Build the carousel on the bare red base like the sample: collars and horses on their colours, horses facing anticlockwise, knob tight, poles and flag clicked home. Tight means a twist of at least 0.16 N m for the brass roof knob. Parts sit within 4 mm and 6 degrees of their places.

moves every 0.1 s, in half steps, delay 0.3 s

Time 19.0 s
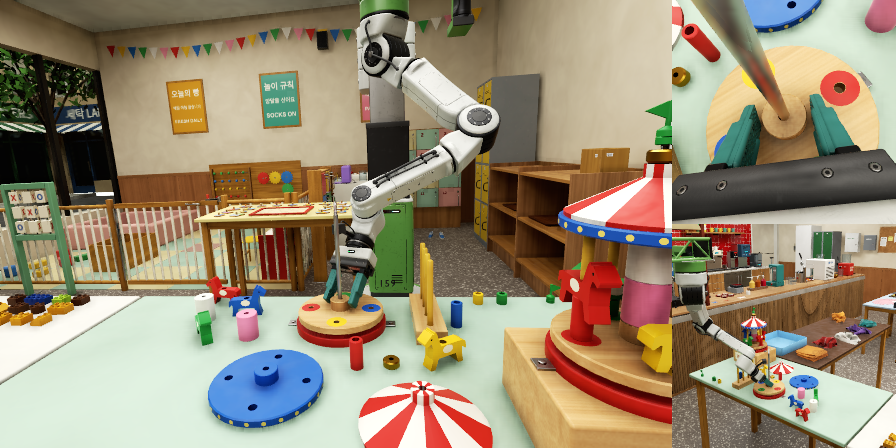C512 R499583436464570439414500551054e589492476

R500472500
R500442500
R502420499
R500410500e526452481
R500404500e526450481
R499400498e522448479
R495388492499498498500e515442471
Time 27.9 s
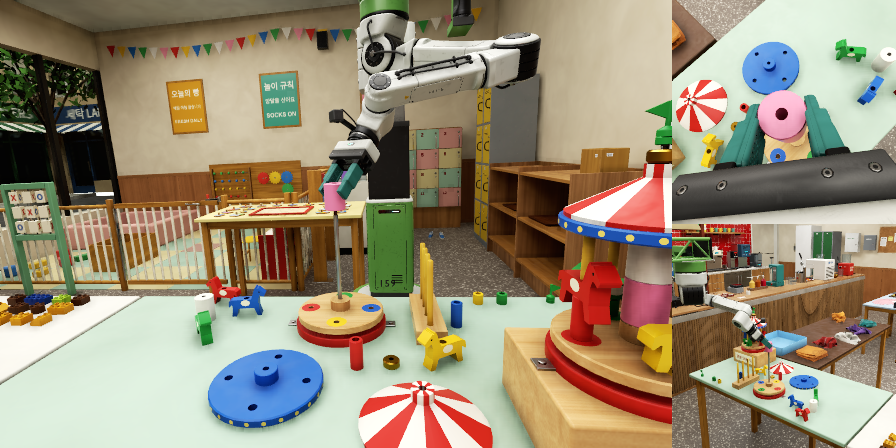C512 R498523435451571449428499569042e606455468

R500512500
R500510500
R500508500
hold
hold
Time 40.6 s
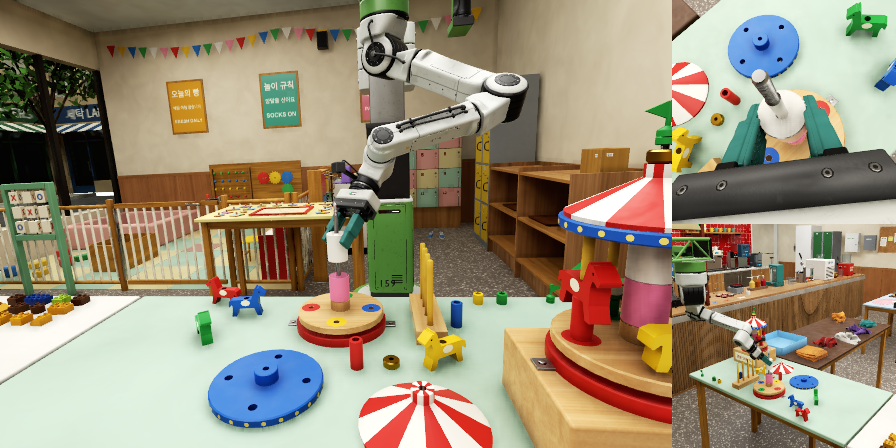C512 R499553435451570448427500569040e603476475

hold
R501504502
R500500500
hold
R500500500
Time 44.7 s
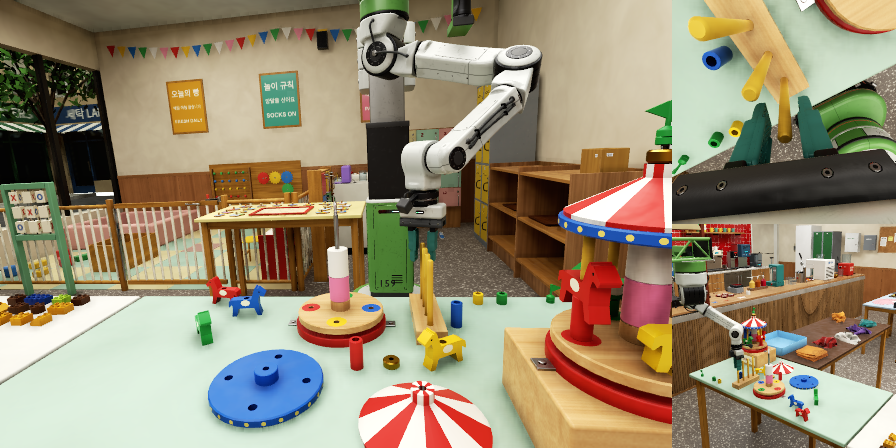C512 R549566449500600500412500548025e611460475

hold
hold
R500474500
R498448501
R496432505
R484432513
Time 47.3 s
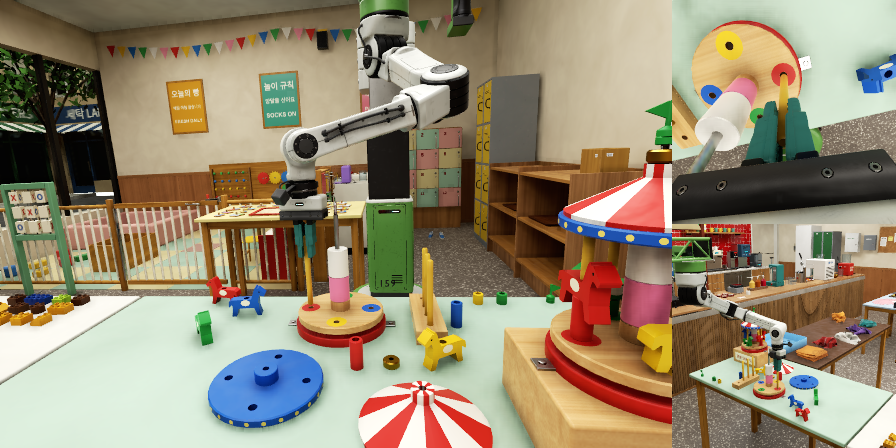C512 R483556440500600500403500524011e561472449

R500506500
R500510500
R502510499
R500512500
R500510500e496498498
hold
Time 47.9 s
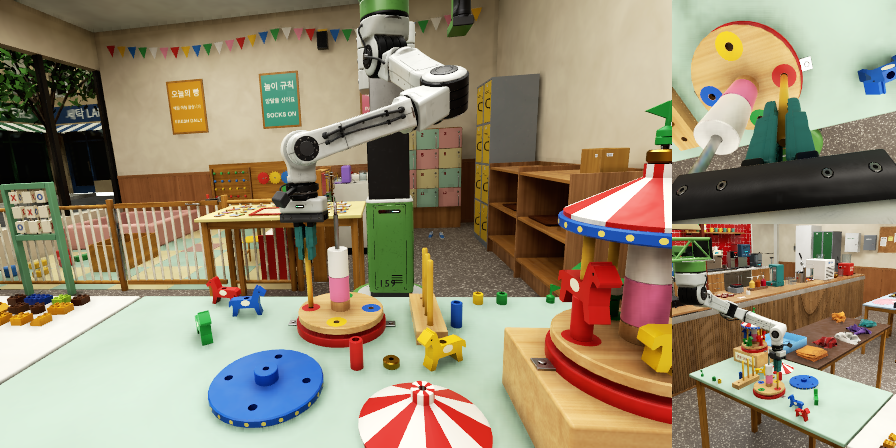C512 R483558439500600500403500524011e561473450

hold
hold
R500506500
R500512500
R500514500
R500514500
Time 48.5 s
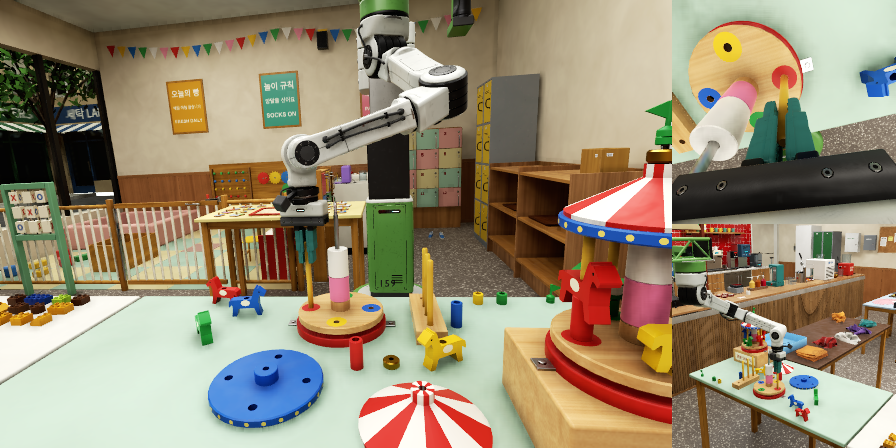C512 R483559439500600500403500524011e560473450

hold
hold
R503502501
R503494501
R503492501
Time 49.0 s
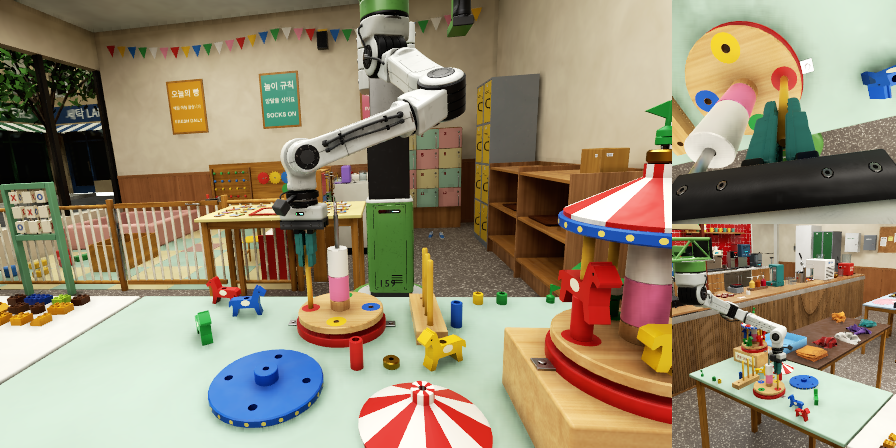C512 R483561439500600500403500524011e559474450

R500494500
hold
hold
hold
R500498500
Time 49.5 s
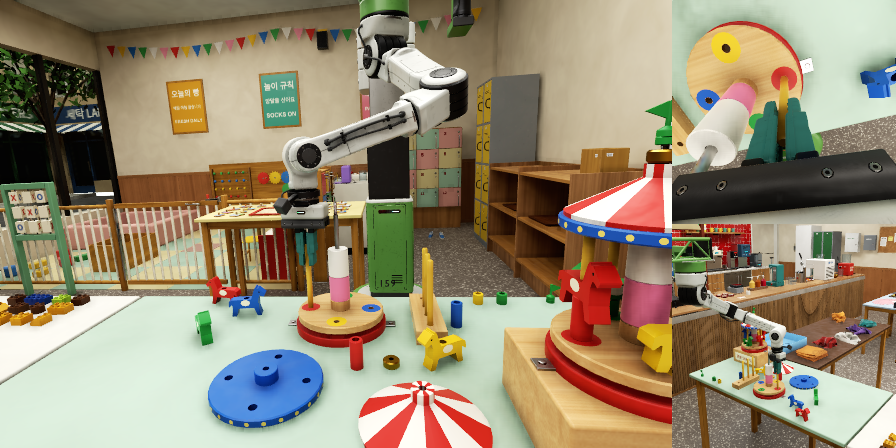C512 R483561439499600500403499524011e561474450

R500500500499500498511
R501500502
hold
hold
R500500500
hold
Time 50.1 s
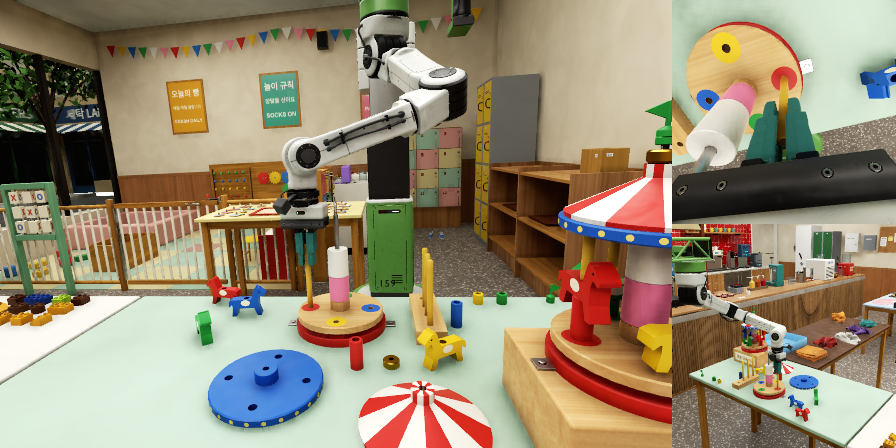C512 R483561439500600499403500524019e560474450

hold
R500472500
R500444500
R500420500
R503406501
R508386497e522438483
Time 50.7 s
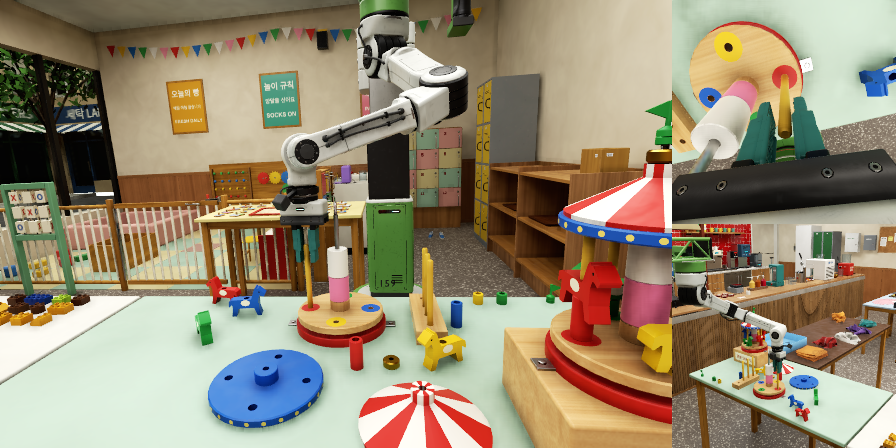C512 R483555439500600499403500524022e561471449

R519376497502498499500e531428485
R547382491502494499500e553430497
R577402486502490499508e578444513
R607450480500486500500e601468534
R624500478500484500500e609490550
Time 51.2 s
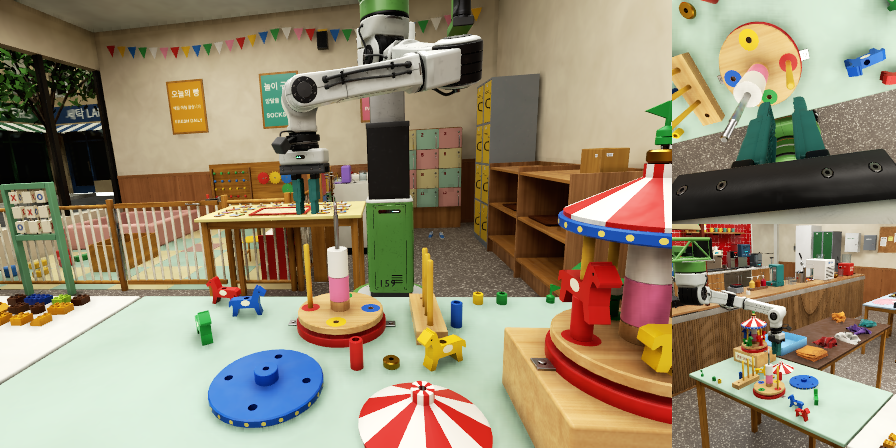C512 R488526438500600499402500522022e569455446

R627540479503484501500
R623562480502486499500
R614578481500486500500
R608584482500488500500
R602586484502488499500e548532555
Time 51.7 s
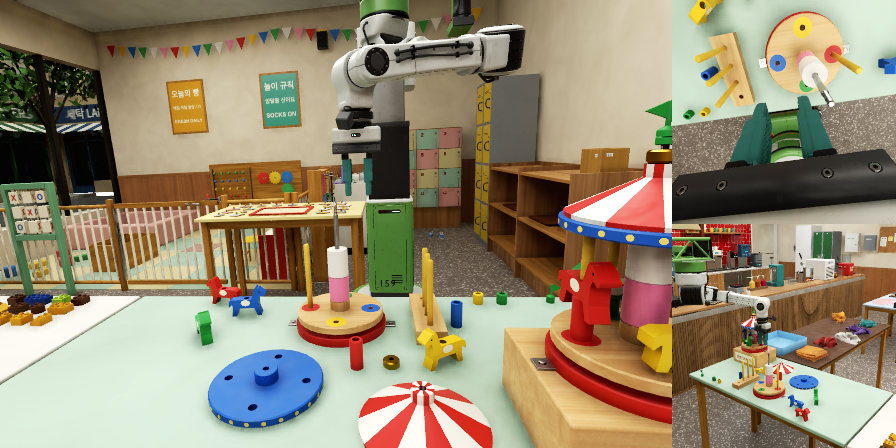C512 R519527432500600500400500509030e596454458

R591584486502490499500e535530546
R567566490500492500500
R543544493499494498500
R521520496
hold
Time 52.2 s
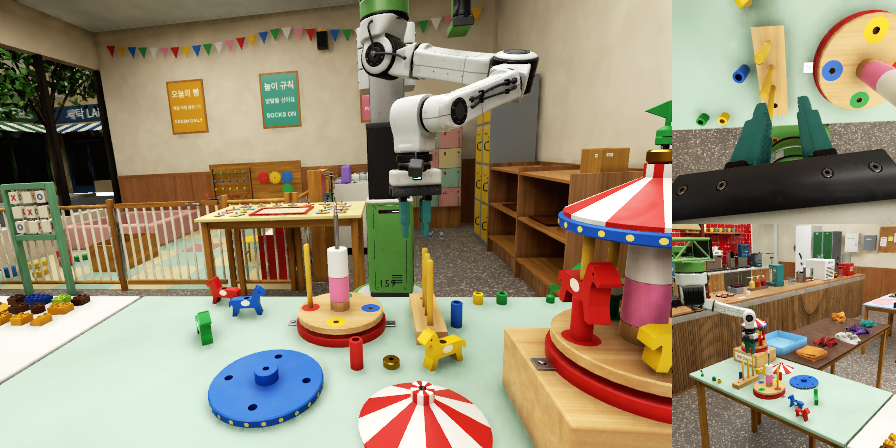C512 R543548428500600501400500499030e608463472

R500500500
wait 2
R500518500
R501538502
R501552502
R501556502498500501470
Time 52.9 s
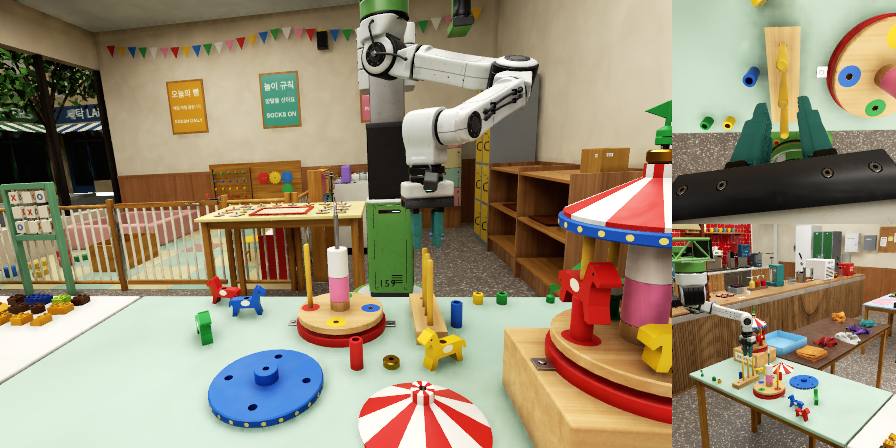C512 R546551427500600500400500497030e608465473

R501550502
R501538502500500500500
R500520500
hold
R500500500
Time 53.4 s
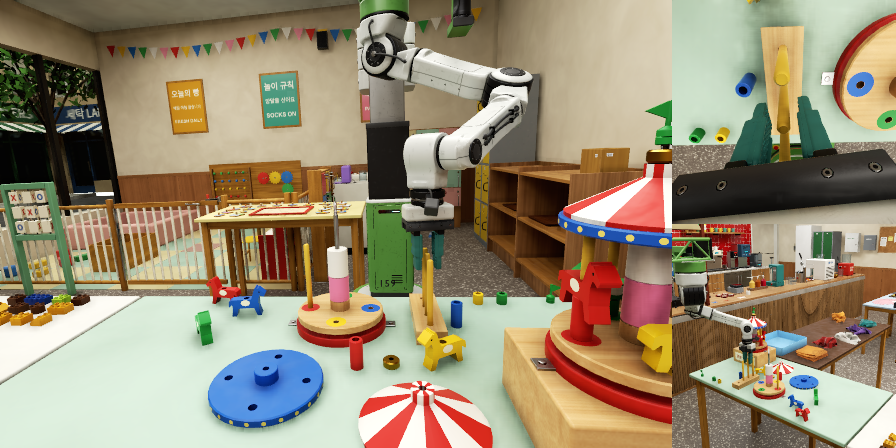C512 R546564428500600500400500497030e605472475

hold
hold
hold
hold
R500474500
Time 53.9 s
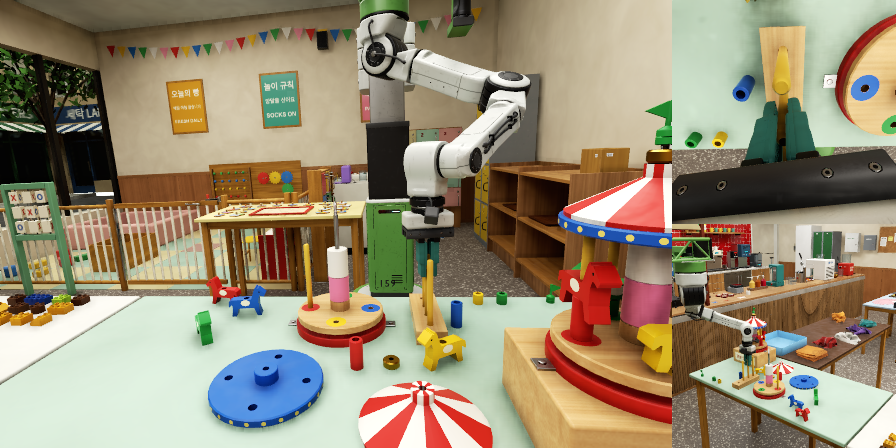C512 R546566428500600500400500498011e605473475

R500448500
R496430501e517456494
R483426504
R441440512
R397462525
R374492530500500500500
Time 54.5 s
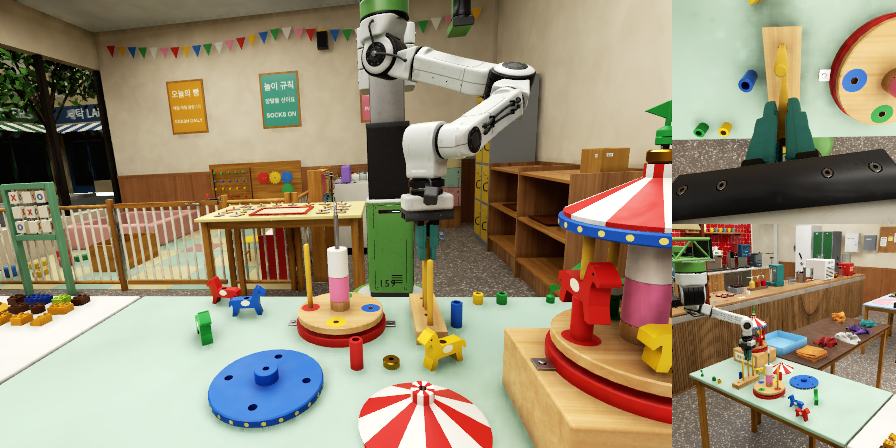C512 R545553428500600500400500498011e607465473

R382514527
R421534518
R462540508
R489528502
hold
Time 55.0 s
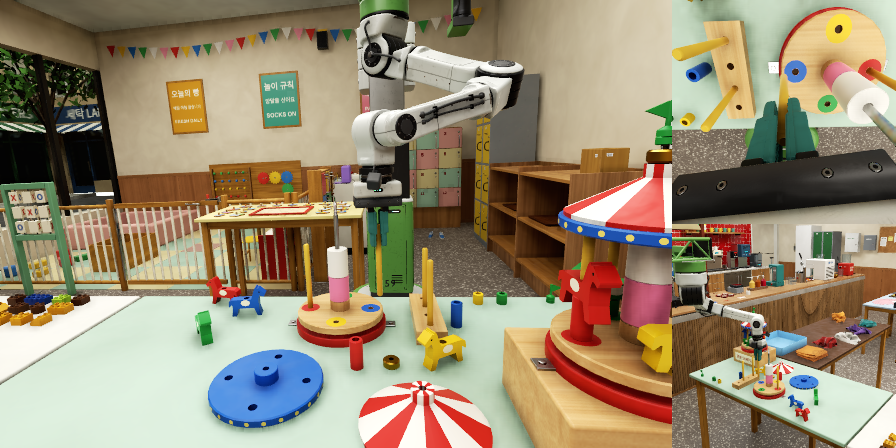C512 R518552434500600500400500497011e592470462

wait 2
R500502500
R497504499
R497508499
R499510498
R500512500
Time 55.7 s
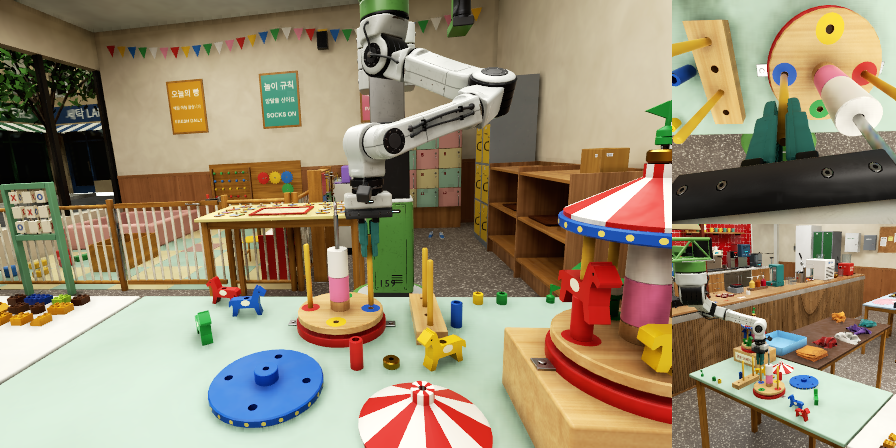C512 R517556434500600500400500497011e590473462

R500512500
hold
hold
hold
R500506500e498498497
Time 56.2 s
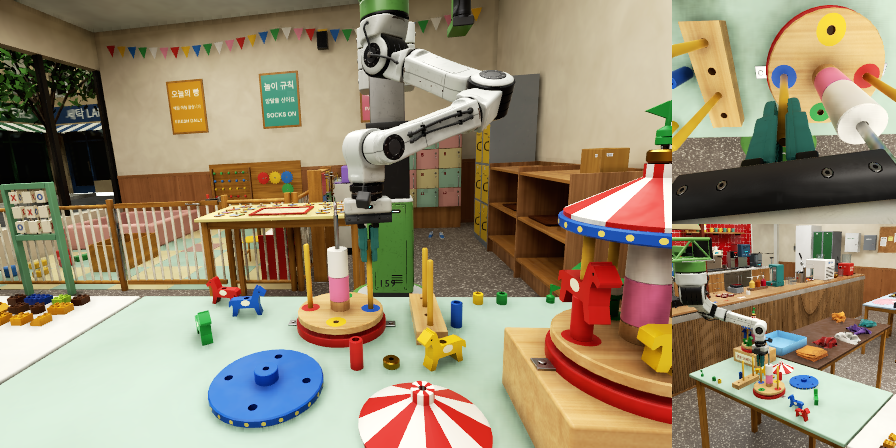C512 R517559434500600500400500497011e590474463

R500514500
R500516500
R501514502
R501514502
hold
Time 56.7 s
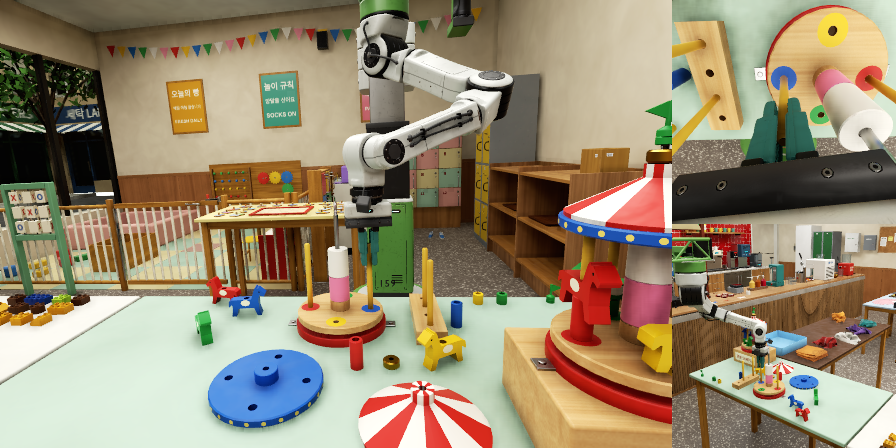C512 R516561434500600500400500497011e589474462

R498502501
R498496501
R500494500
hold
hold
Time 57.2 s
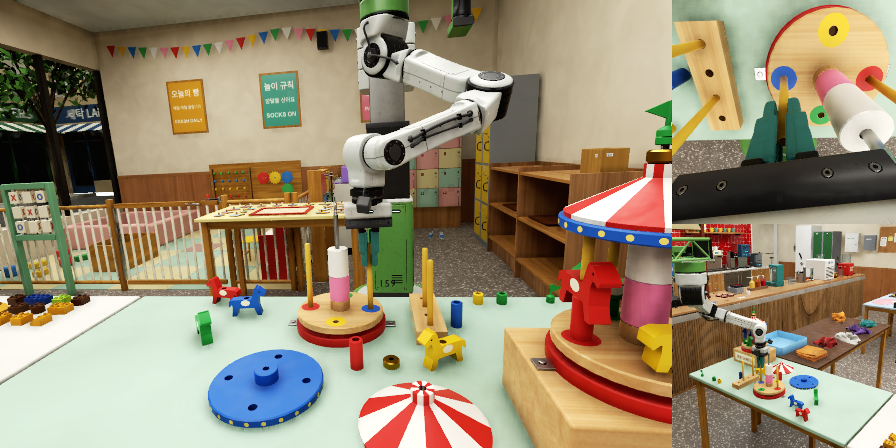C512 R516561434500600500400500497011e589474462

hold
R500498500
R498500501498500501511
hold
R500500500
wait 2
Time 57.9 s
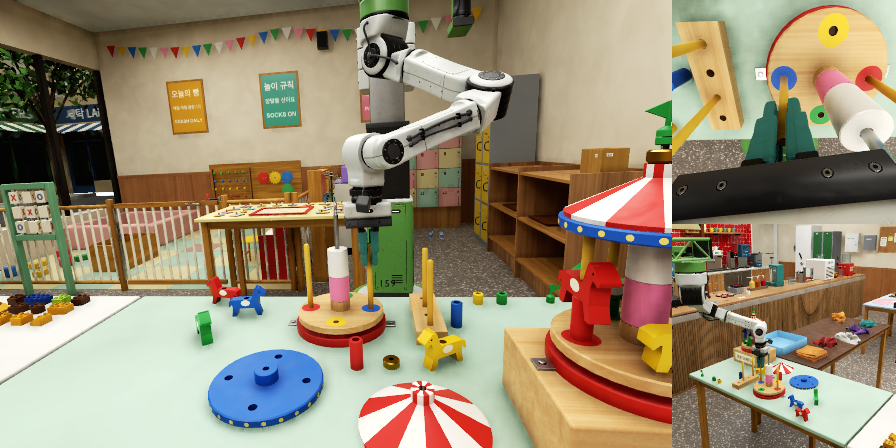C512 R516561434500600500400500498011e589474462

hold
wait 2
R498474501500500500508
R500446500
R503424501
R513420501
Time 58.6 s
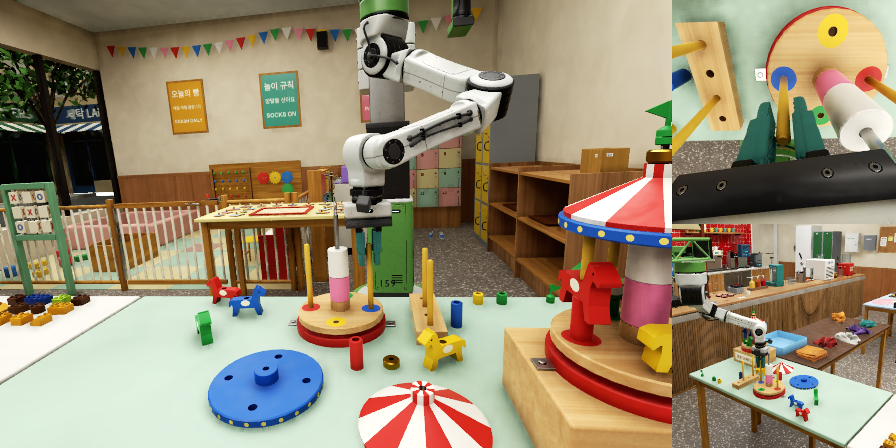C512 R516560434500600500400500497022e590474462

R556450509
R601488515503500501500
R620518519e583486572
R612528518e572486570
R585528514
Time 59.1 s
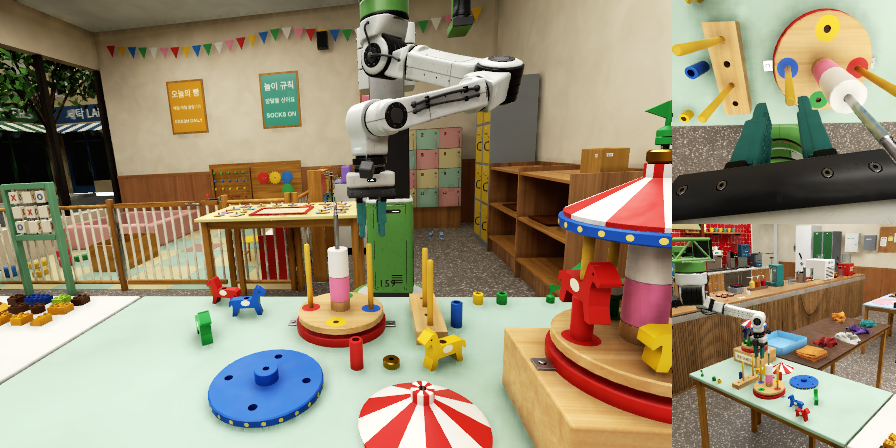C512 R524545435500600499400500497030e601465467

R556520509
R529510505
hold
hold
hold
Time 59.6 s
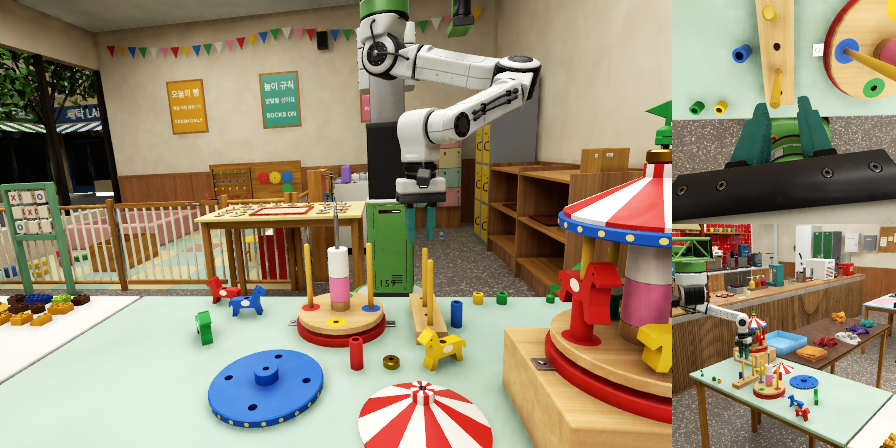C512 R547551438499600500400499497030e613464479

R500518500
R500540500
R501554502
R501556502500500500470
R500550500
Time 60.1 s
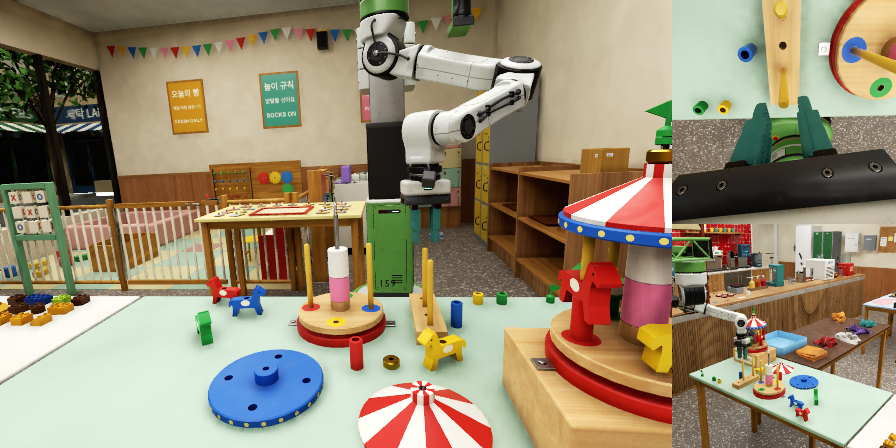C512 R548553438500600500400500497030e613466480

R500538500
R500522500
hold
hold
hold
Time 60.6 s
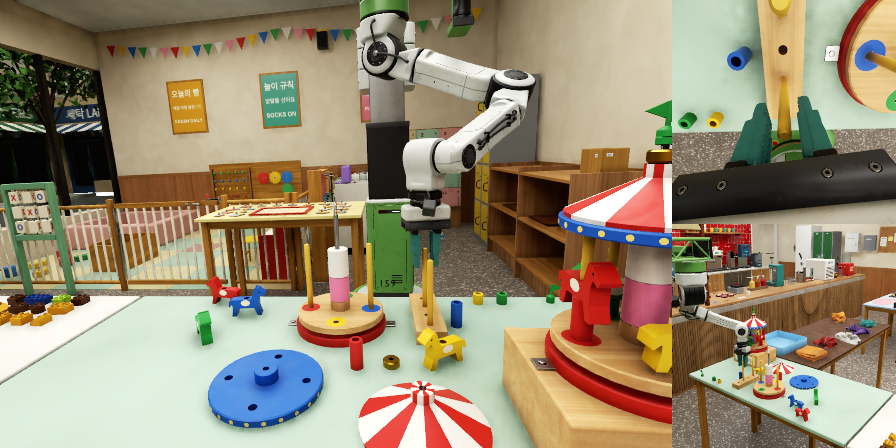C512 R548566439500600501400500497029e610472480

hold
hold
hold
R500474500
R498448501
R497432499
